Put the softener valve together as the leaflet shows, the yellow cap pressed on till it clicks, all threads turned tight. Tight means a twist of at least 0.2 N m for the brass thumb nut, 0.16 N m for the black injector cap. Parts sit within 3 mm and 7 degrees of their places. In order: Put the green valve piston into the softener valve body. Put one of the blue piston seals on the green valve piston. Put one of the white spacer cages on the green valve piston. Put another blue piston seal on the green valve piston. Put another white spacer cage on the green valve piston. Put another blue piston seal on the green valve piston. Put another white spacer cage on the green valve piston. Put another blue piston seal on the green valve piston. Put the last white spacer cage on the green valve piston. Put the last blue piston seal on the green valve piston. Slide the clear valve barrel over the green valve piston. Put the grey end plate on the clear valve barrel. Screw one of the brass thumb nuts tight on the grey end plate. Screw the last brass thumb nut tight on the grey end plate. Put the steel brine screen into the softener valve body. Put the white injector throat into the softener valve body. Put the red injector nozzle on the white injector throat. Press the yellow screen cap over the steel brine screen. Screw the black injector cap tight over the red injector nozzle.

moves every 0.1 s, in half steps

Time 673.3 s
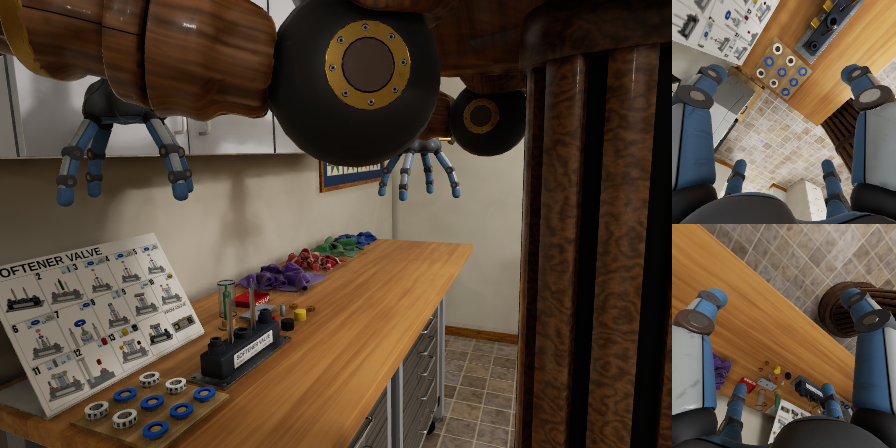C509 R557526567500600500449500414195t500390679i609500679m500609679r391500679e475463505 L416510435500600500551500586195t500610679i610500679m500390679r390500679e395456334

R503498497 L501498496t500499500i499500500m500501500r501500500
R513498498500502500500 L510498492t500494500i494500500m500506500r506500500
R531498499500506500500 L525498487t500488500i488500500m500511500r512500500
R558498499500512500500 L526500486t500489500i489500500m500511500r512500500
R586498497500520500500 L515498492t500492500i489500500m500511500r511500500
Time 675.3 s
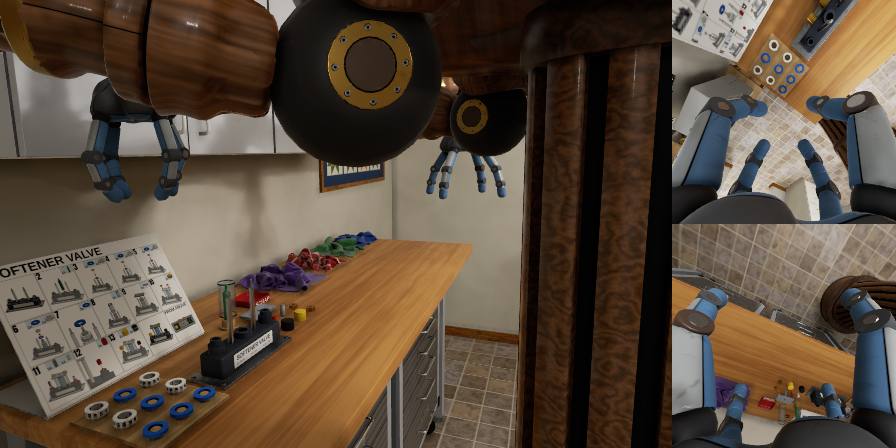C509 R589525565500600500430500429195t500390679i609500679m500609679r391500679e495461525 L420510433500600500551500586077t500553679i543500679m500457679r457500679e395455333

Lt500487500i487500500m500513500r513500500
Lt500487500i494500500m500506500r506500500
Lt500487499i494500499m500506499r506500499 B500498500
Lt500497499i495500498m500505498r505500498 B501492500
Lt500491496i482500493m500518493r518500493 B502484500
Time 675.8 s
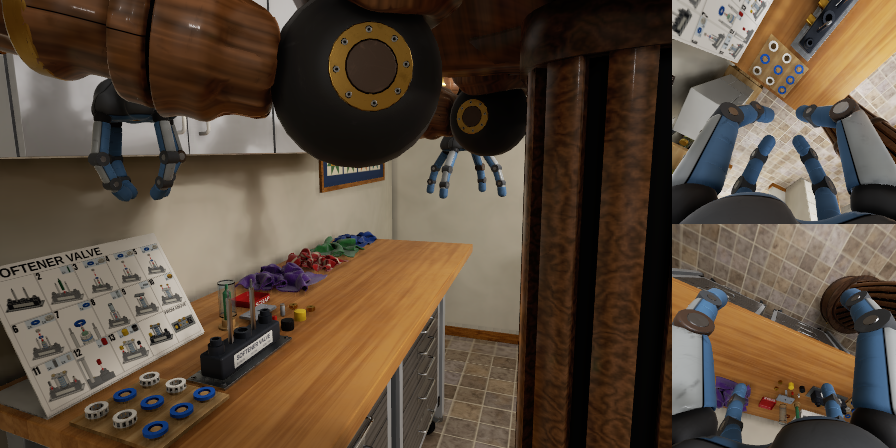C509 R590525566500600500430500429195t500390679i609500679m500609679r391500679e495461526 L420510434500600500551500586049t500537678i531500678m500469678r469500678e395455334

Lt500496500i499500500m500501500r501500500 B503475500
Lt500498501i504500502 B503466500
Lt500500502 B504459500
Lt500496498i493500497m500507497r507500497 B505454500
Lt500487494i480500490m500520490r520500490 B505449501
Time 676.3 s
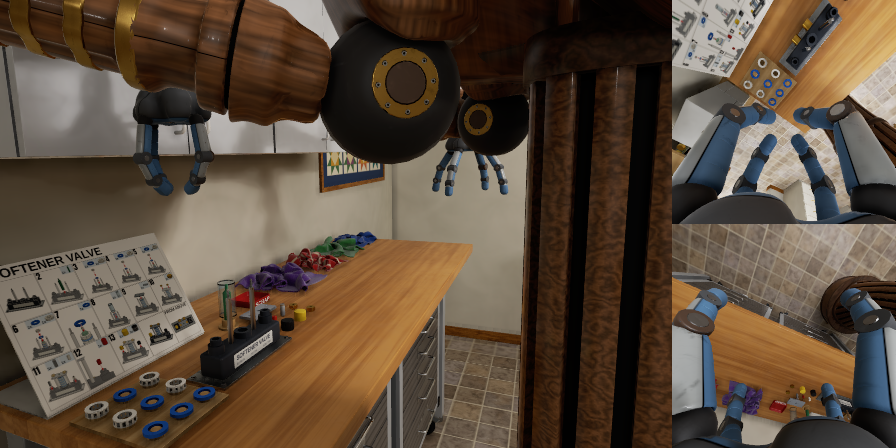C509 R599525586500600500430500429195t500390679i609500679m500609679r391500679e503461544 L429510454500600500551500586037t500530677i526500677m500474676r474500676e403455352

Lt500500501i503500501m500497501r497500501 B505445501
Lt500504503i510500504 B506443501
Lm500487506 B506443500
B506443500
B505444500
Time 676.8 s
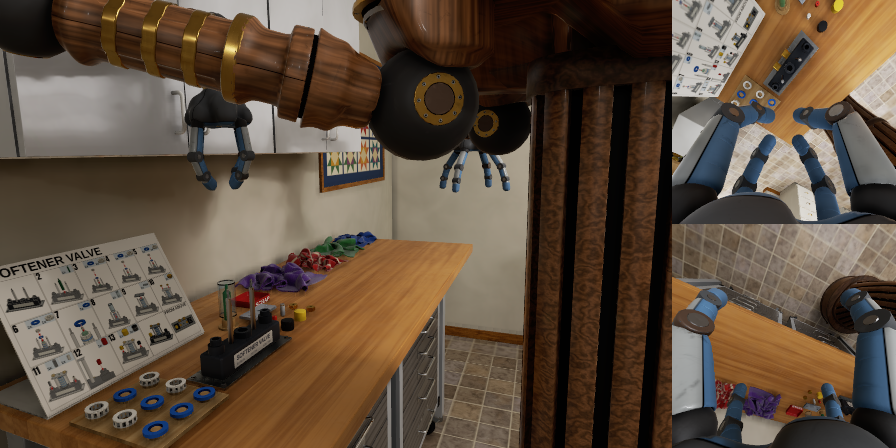C509 R612526615500600500430500429195t500390679i609500679m500609679r391500679e516461572 L443510483500600500551500586043t500532679i531500678m500469679r469500678e416455380

B505447500
B505452500
B505458500
B504464500
B503471500
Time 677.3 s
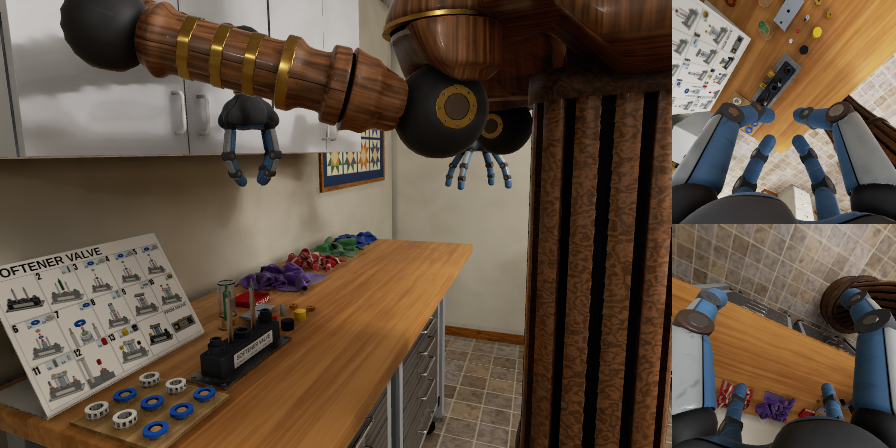C509 R621526636500600499430499429195t500390679i609500679m500609679r391500679e526461595 L452510503500600499551500586044t500532679i531500678m500469679r468500678e427455402

B502479501
B501488501
hold
hold
hold
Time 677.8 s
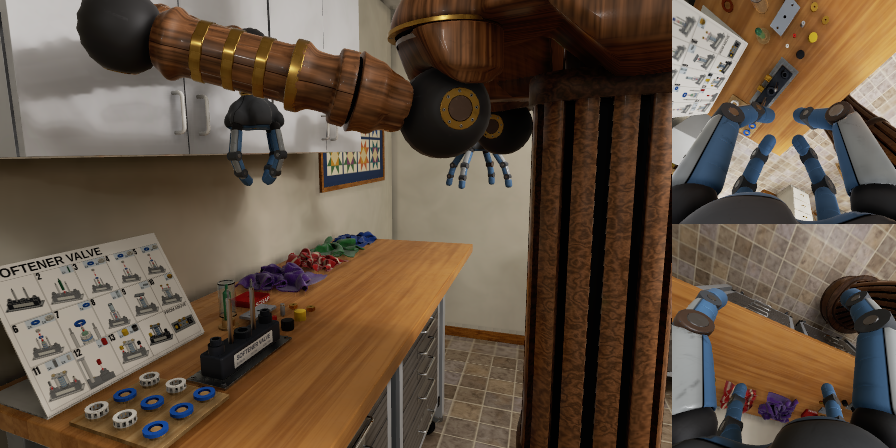C509 R623525640500600500430500429195t500390679i609500679m500609679r391500679e529461600 L454510507500600500550500586044t500532679i531500678m500469679r468500679e430455407

hold
hold
hold
hold
hold
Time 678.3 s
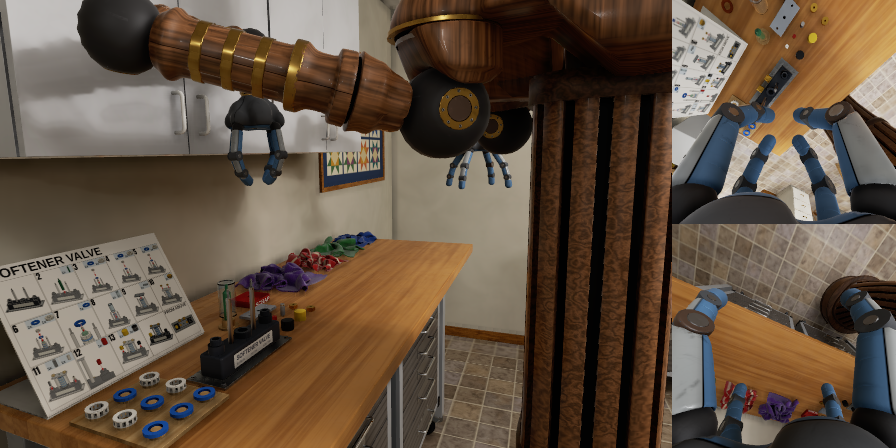C509 R623526641500600500430500429195t500390679i609500679m500609679r391500679e529461600 L454510508500600500551500586044t500532679i531500678m500469679r468500679e430455408

hold
hold
R501500496 L501500496
R501508499e496512499 L501508499e500510506
R501518499e497524497 L501518499e499522504
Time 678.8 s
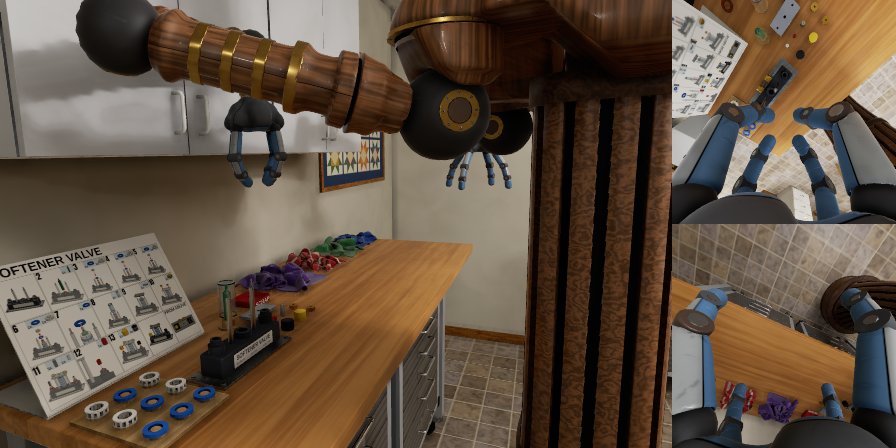C509 R623526641500600500430500429195t500390679i609500679m500609679r391500679e529462600 L454511508500600500550500586044t500532679i531500678m500469679r468500679e430456408

R503530497e496536496 L503530497e499536504
R501538496e496544496 L501540496e499546504
R500548494e494550497 L501550496e497550503
R501546496e494546497 L500548494e497546503
R501540496e494542497 L501542496e497542503
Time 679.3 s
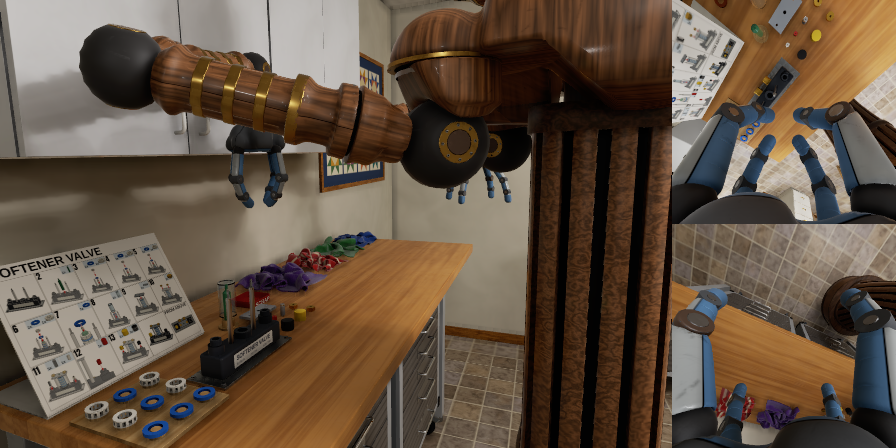C509 R623539641500600500430500429195t500390679i609500679m500609679r391500679e529473600 L454523508500600500550500586044t500532679i531500678m500469679r468500679e429467408

R501532496e496538496 L501532496e499538504
R501532496e496538496 L501532496e499538504
R501534499e496540496 L501534496e500538503
R500536497e496542496 L501538496e499542504
R501534496e496542496 L500536497e499542504
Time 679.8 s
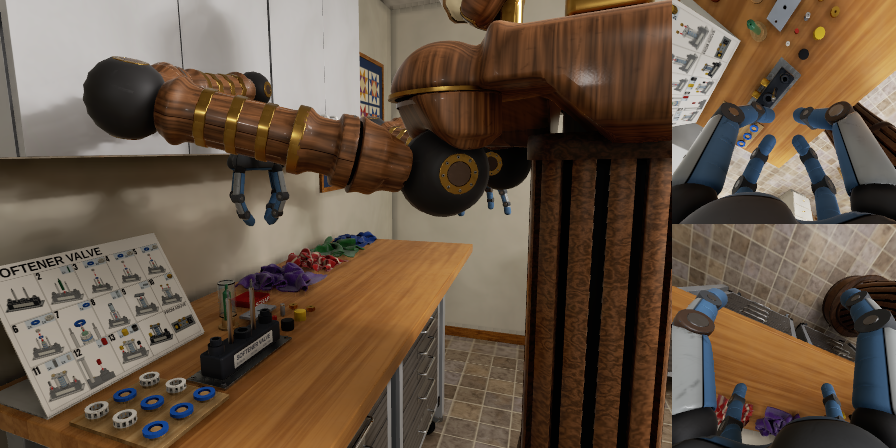C509 R623549641500600500430500429195t500390679i609500679m500609679r391500679e529483600 L454534508500600500550500586044t500532679i531500678m500469679r468500679e429477408

R501536496e497542497 L501536499e499542504
R501538496e497542497 L503538497e499542504
R501536499e496542496 L501538496e500542503
R501538499e496544496 L501540496e500544503
R501542496e494548497 L501542496e499548504
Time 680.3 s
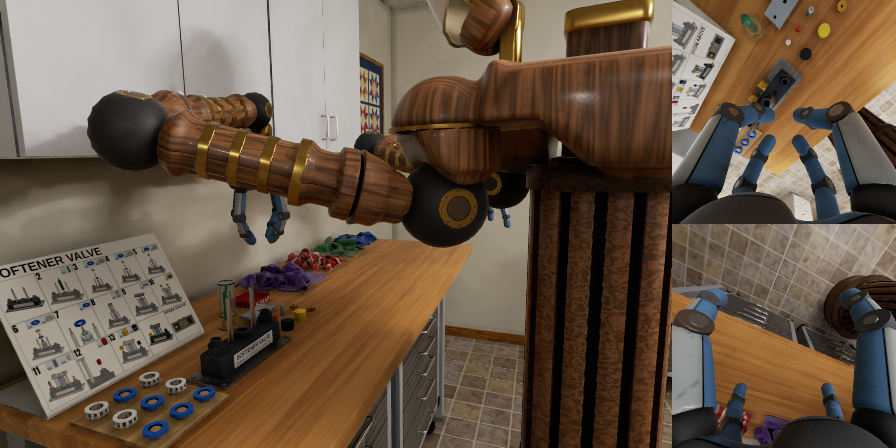C509 R623560641500600500430500429195t500390679i609500679m500609679r391500679e529494600 L454545508500600500550500586044t500532679i531500678m500469679r468500679e430488408

R501538496e494544497 L500538497e499544504
R500532497e496540496 L500534497e500540503
R500526497e496538496 L501528496e502536504
R501516496e497526497 L501516496e502526504
hold
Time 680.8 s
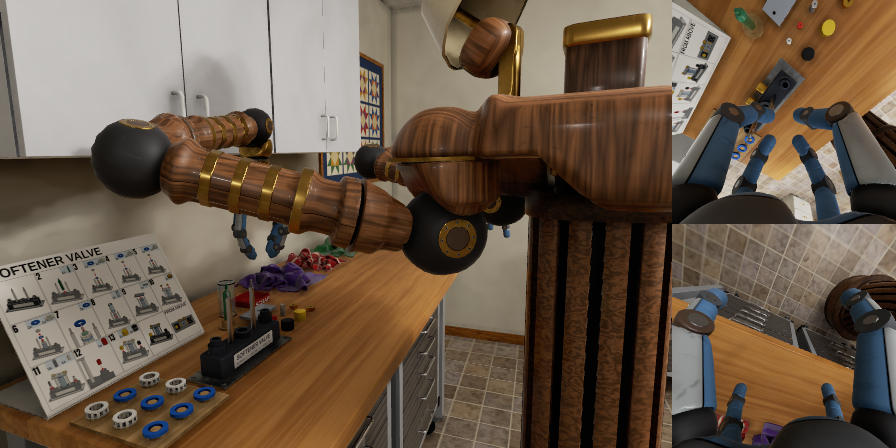C509 R623568641500600500430500429195t500390679i609500679m500609679r391500679e529503600 L454552508500600500550500586044t500532679i531500678m500469679r468500679e430498408

hold
hold
hold
hold
E506499
E527494
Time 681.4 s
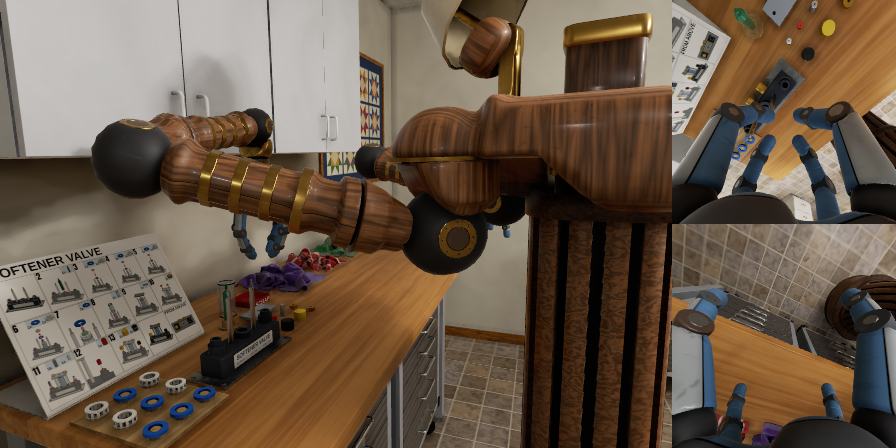C509 R623568641500600500430500429195t500390679i609500679m500609679r391500679e529503600 L454552508500600500550500586044t500532679i531500678m500469679r468500679e430498408

E558488
E588482
E601479
R500498497 E594480
E566486
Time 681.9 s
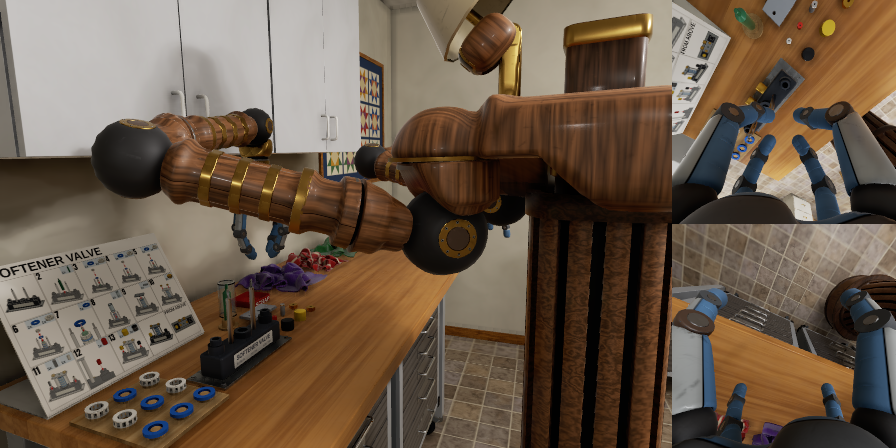C509 R623568641500600500430500429195t500390679i609500679m500609679r391500679e529503600 L454552508500600500550500586044t500532679i531500678m500469679r468500679e430498408

hold
hold
hold
hold
hold
hold
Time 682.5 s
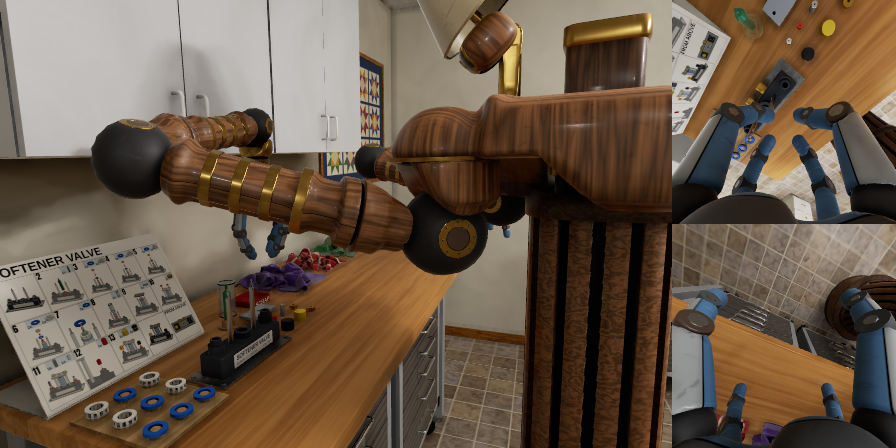C509 R623568641500600500430500429195t500390679i609500679m500609679r391500679e529503600 L454552508500600500550500586044t500532679i531500678m500469679r468500679e430498408

L497506505500492500500
L493516512500484500500
L488528522500474500500
L486536529500468500500
L484538532501464502500
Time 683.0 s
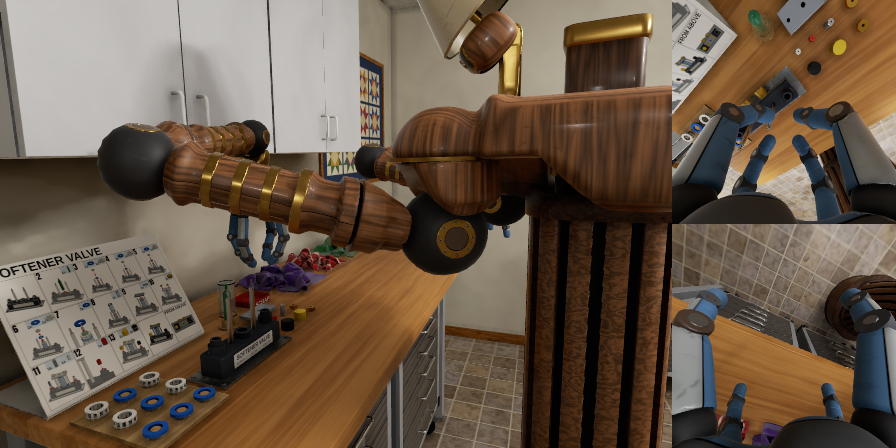C509 R623568641500600500430500429195t500390679i609500679m500609679r391500679e529503600 L451559514500600499531501595044t500532679i531500678m500468679r468500679e429499412

L482538530502462501500
L482538532502464501500
L482538530501464502500
L484538532502464499500
R501498498 L482538532502464499500
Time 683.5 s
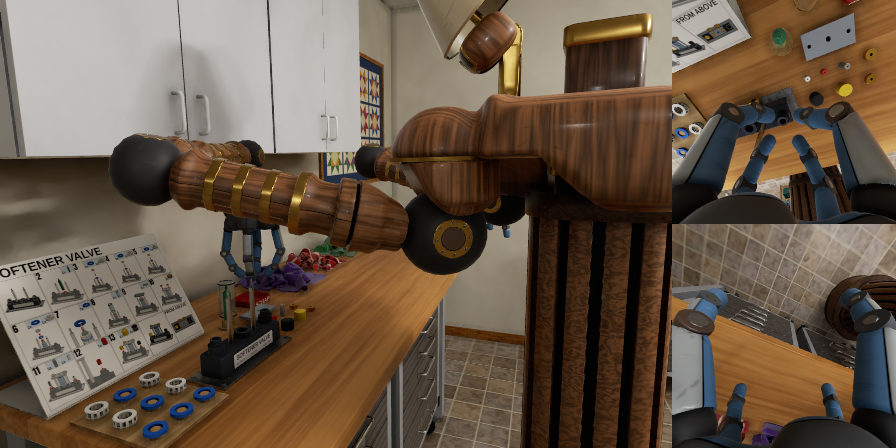C509 R623568641500600500430500429195t500390679i609500679m500609679r391500679e529503600 L447569523501600499499501600044t500532679i531500678m500468679r468500679e429502420

L482538532502464501500
L482536532501464502500
L478534531501466502500
L472532533502470501500
L468526532502484501500
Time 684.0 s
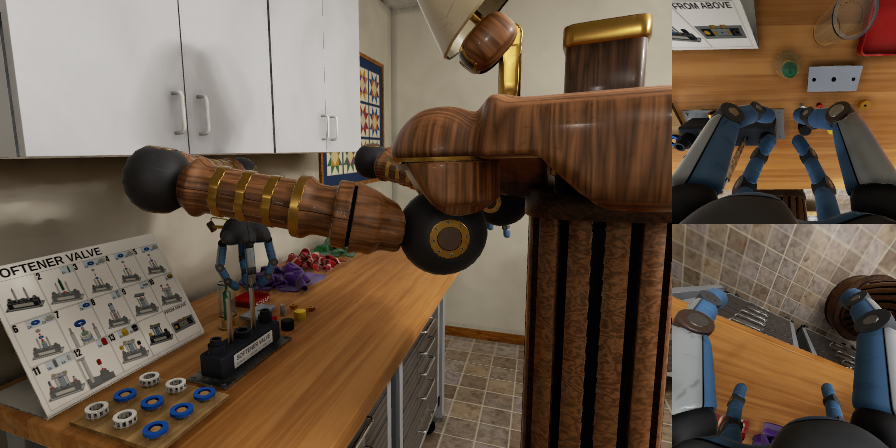C509 R623568641500600500430500429195t500390679i609500679m500609679r391500679e529503600 L439580534500600499465501594044t500532679i531500678m500468679r468500679e429506429

L468518526
L481508514
hold
hold
hold
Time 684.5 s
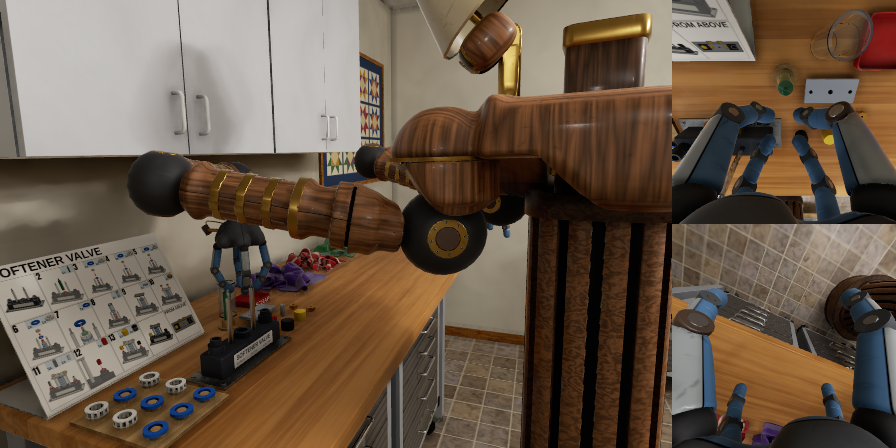C509 R623568641500600500430500429195t500390679i609500679m500609679r391500679e529503600 L436582537500600500465500594044t500532679i531500678m500468679r468500679e429508432

L485500506
L467502516500498500500
L452504520
L447508524
L461520516
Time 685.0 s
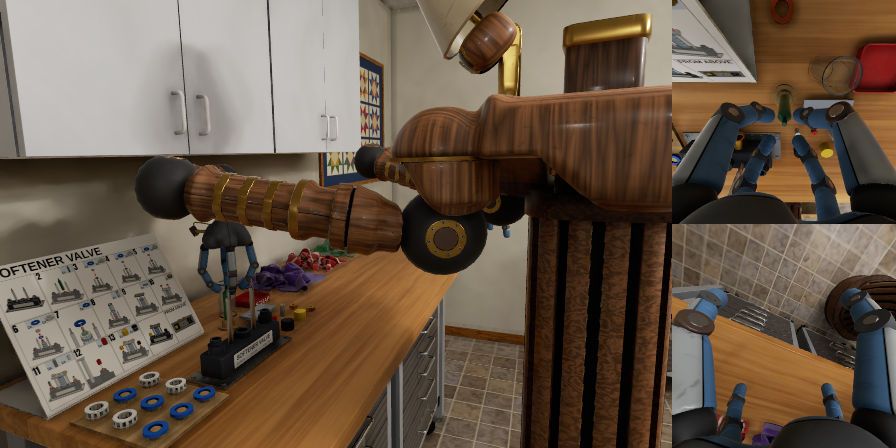C509 R623568641500600500430500429195t500390679i609500679m500609679r391500679e529503600 L426583542501600499465501594044t500532679i531500678m500468679r468500679e430509437

L481532506t500497500i498500500m500503500r502500500
L494538500t500491500i492500500m500509500r508500500
L499534498t500488500i489500500m500512500r511500500
L501520498t500488500i488500500m500513500r512500500
Lt500498499i498500499m500503499r502500499
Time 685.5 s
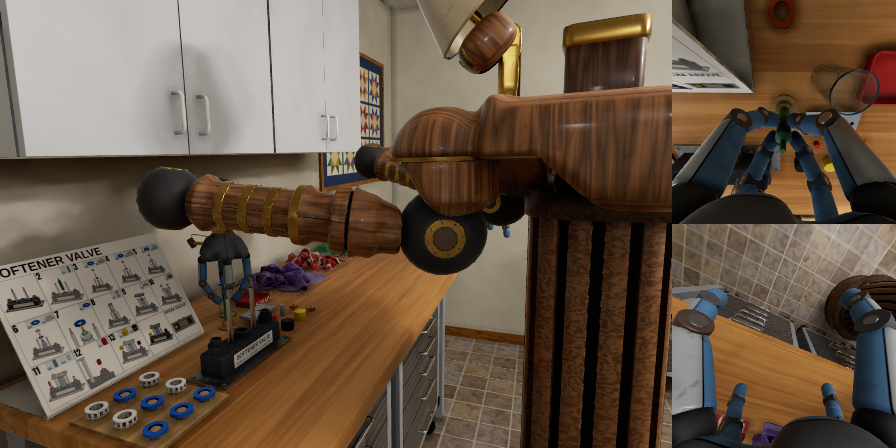C509 R623568641500600500430500429195t500390679i609500679m500609679r391500679e529503600 L423592543500600500465500594021t500520679i522500679m500479680r478500679e430514439

Lt500494497i491500496m500509495r509500496
Lt500489494i485500492m500516491r514500492
Lt500486493i481500490m500520489r519500490
hold
hold
L501476498t500487493m500518490
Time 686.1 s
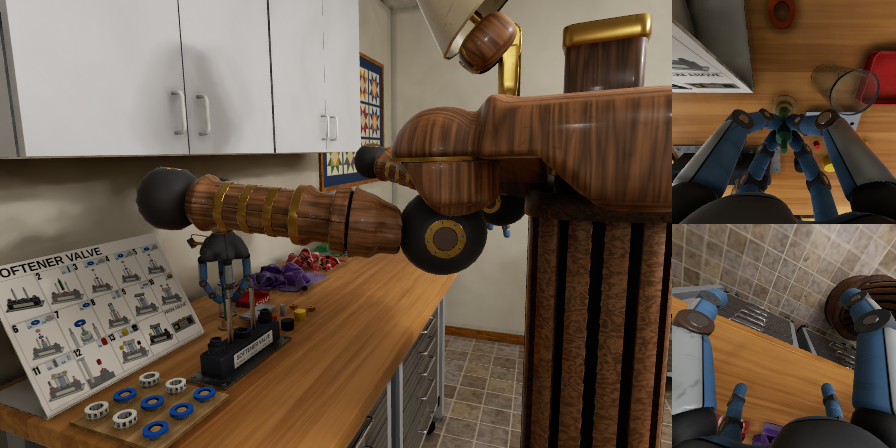C509 R623568641500600500430500429195t500390679i609500679m500609679r391500679e529503600 L423592543500600500465500594016t500518678i518500677m500482678r482500677e430514439

L504456493
L510450478
L520456461
L534470436
L543484417e489494426
